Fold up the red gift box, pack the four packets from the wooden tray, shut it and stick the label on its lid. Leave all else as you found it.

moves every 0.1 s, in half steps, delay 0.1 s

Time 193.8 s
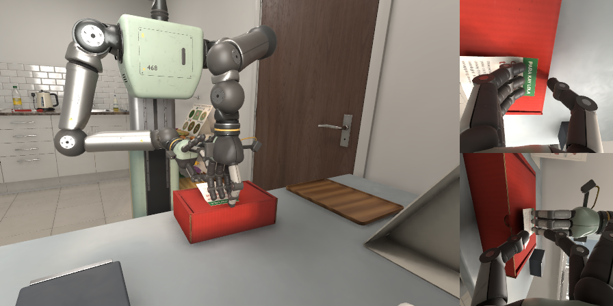C513 R483552423563526426517403480023t500479645i523603629m500520647r477603629e367542460 L498558393502600495544495410035t500526645i523475647m500474647r477475647e521459460

Lm500497502
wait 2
Li500498501m500498502
hold
R502502497 Lr500496502
hold
Lm500499502
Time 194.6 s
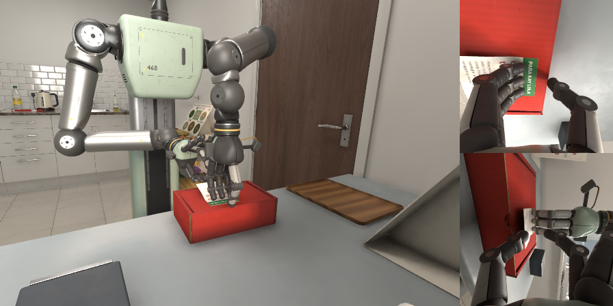C513 R483552422563526426517403480023t500479645i523603629m500520647r477603629e367542459 L498558393502600495544495410035t500526645i523475647m500474647r477475647e521459460

Li500498501
hold
R498500499 Li500498501
R474492496 Lm500499502
R447482492 L501522503
R429482471 L501520503
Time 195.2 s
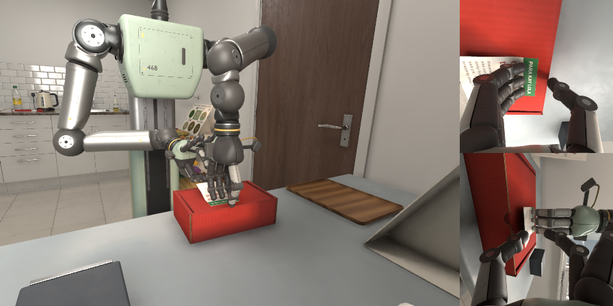C513 R479551422563526426517403480023t500479645i523603629m500520647r477603629e361540458 L498558393502600495544495410034t500526645i523476647m500475647r477475647e521459460

R422484451t500499500m500501500e421460453 L501518503m500499502
R425488439t500496500m500505500e421450441 L502516501
R432490434t500492500m500508500e425442442 L502514501
R436492427t500489500m500510500e430436442 L502512504m500500501
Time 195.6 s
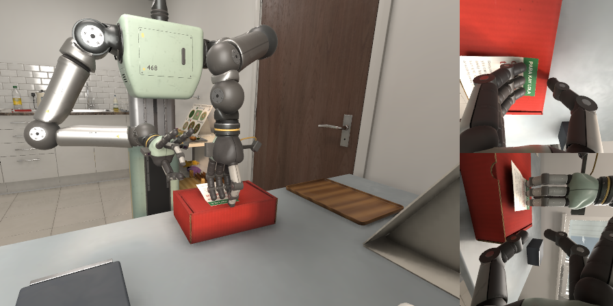C513 R463548411563526426517403480027t500477645i523603629m500522647r477603629e344530447 L498558393502600495544495410034t500526645i523475647m500474647r477475647e521459460

R439494422t500488500m500511500e434428442 L502510504r500496501
R440494420e440424445 L502508504
R446494423e448426455 L502506504m500501500
R466496452e470450473 Li500499500
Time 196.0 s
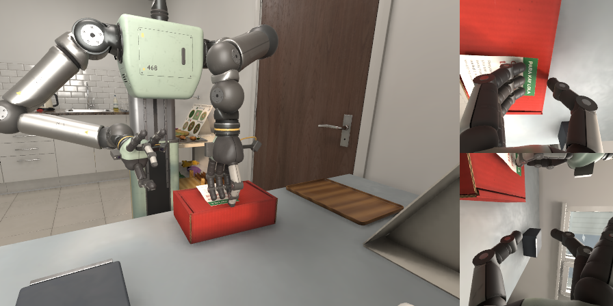C513 R449547394563526426517403480049t500466645i523603629m500533647r477603629e330514436 L498558393502600495544494410034t500526645i523475647m500474647r477475647e522459460

hold
Lm500502500
R502500504 Lr500497501
Li500500499r500497500
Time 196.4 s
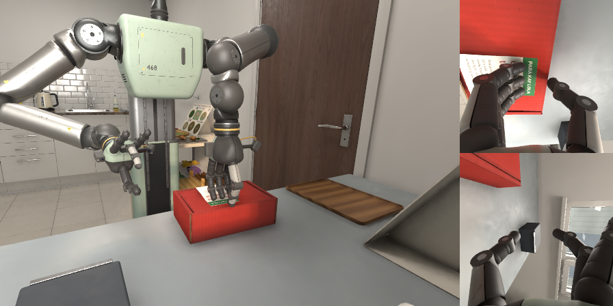C513 R446546389563526427517403480052t500464645i523603629m500534647r477603629e329512434 L498558393503600494544494410035t500526645i523475647m500474647r477475647e522458460

hold
L509504512m500503499
L514504523i500501500r500498500
L508502533
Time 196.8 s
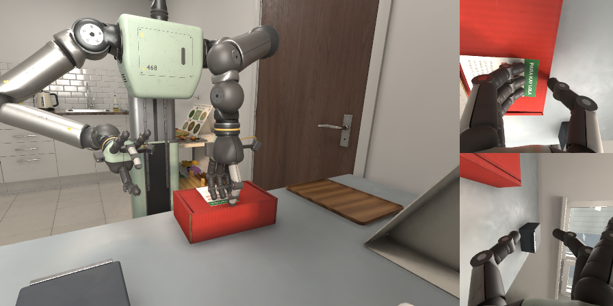C513 R446547389563526427517403480052t500464645i523603629m500534647r477603629e329511434 L499558395503600494544494410032t500526645i523475646m500477646r477475646e525458462

L493502543r500498501
R500498504 L484502546m500499500
L481502547
L480502546m500498500
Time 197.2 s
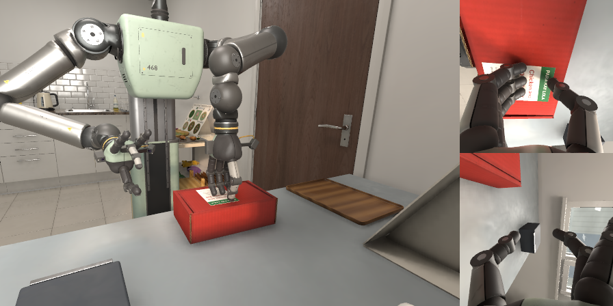C513 R447546389563526427517403480052t500464645i523603629m500534647r477603629e328511434 L497559402503600494544493411032t500526645i523476646m500477646r477475646e529458464

L481502544
L477502538
L472502528
L470502508
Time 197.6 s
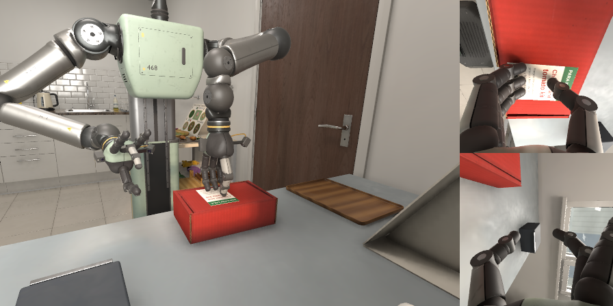C513 R446546389563526427517403480052t500464645i523603629m500534647r477603629e328511434 L491559410503600494544493411033t500526645i523476646m500475646r477476646e532458466

L472502488
L489502472
L505502464
L519504460r500500501
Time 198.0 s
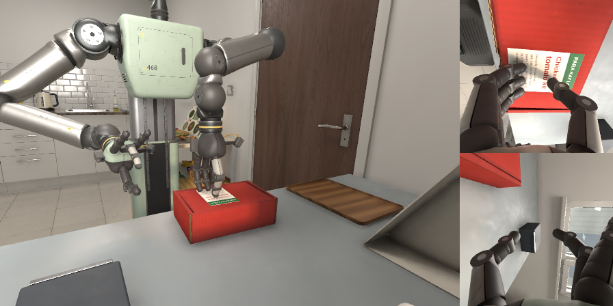C513 R446546389563526427517403480052t500464645i523603629m500534647r477603629e328511434 L488559405503600494544494410033t500526645i523476646m500475646r477472647e527459463

L522504459r500502501
L525504459r500504501
L524504460r500505501
L525504459r500507500
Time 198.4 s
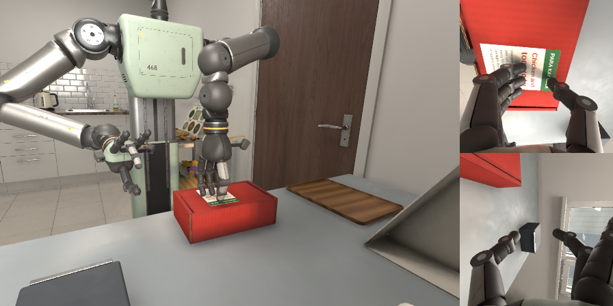C513 R446546390563526427517403480052t500464645i523603629m500534647r477603629e328511434 L492558396502600495544494410033t500526645i523476646m500475646r477470648e523459461

L525504459r500508500
L525504459r500509499
L525504462r500508499
L517504475r500508499
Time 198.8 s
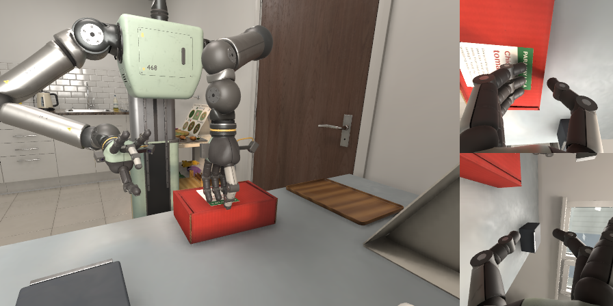C513 R446547389563526427517403480052t500464645i523603629m500534647r477603629e328511434 L496558388502600495544494410033t500526645i523476646m500475646r477474647e518460458

hold
Lr500502500
Lr500497500
L504500505t500501500i500499500m500499500r500494500
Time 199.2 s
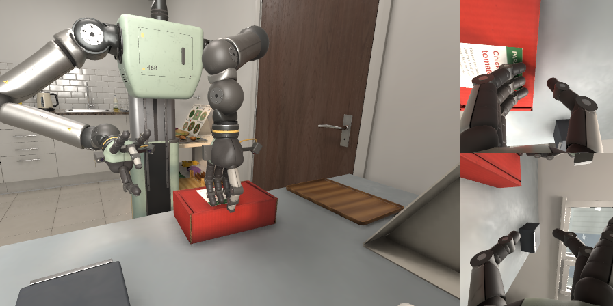C513 R446546389563526427517403480052t500464645i523603629m500534647r477603629e329511434 L497558386503600494544494410034t500526645i523475646m500475646r477480646e514460457

L513470510t500505500i500494500m500495501r500491500
L524438519t500508500i500489500m500490501r500489500
L539430537t500511500i500488500m500489500r500488500e560446529
L552446557t500512500i500489500m500489500r500488500e570442542
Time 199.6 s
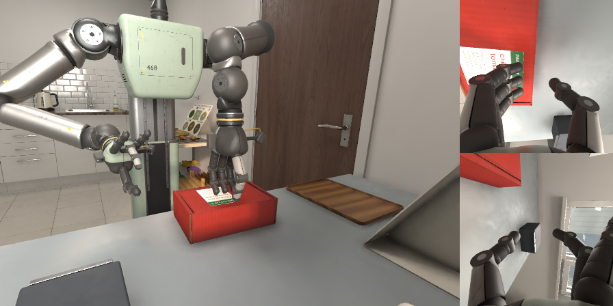C513 R446547389563526427517403480052t500464645i523603629m500534647r477603629e329511434 L502549390503600494544493410047t500532645i523467646m500468647r477469646e523453461

L559460568t500513500i500489500m500489500r500488500
L562466572t500513500i500489500m500488500r500488500
L561464569t500510500i500491500r500491500
L558468570t500507500r500494500
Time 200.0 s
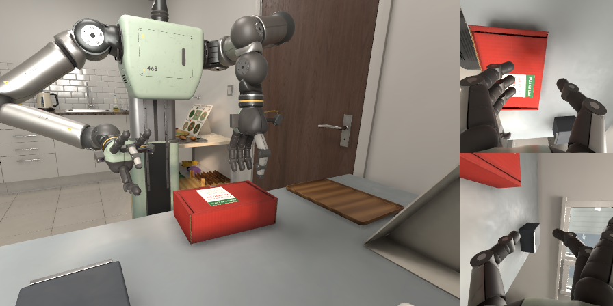C513 R447546389563526427517403480052t500464645i523603629m500534647r477603629e328512434 L515541404503600493544492410073t500546645i523455646m500455647r477455647e540445473

L560466571e552458561
L562466572i500499500e547452565
L560466571
L558470570
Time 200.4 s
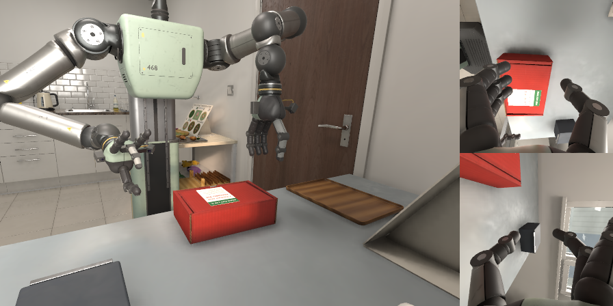C513 R446547389563526427517403480052t500464645i523603629m500534647r477603629e328511434 L528533419503600493544492410078t500549645i523453646m500453647r477453647e551436489

L538480546
L513492517
hold
hold
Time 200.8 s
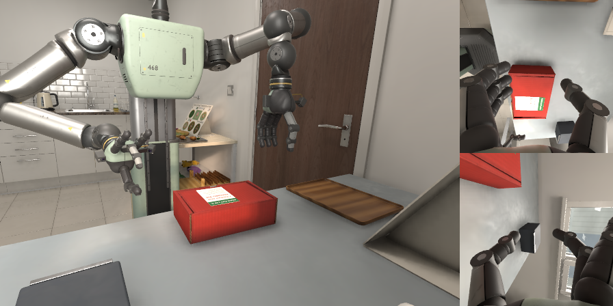C513 R447547390563526427517403480052t500464645i523603629m500534647r477603629e328511434 L533531425503600493544493410078t500549645i523453646m500453647r477453647e555435495

hold
hold
L500498504
L500498504
